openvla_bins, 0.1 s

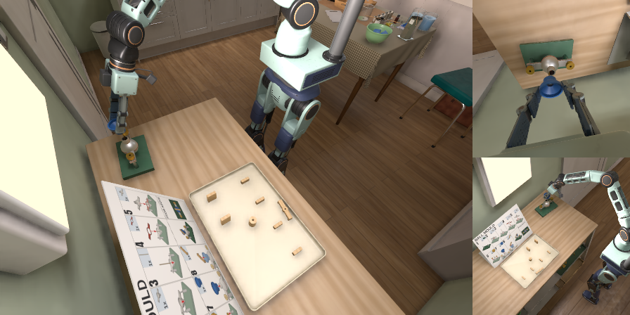R -386 -116 711, -38 74 55, 58 66 -48, 52. Base. Camera 695, 3 -59 -80

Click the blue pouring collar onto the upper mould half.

129 132 130 128 128 128 80 128 128 128
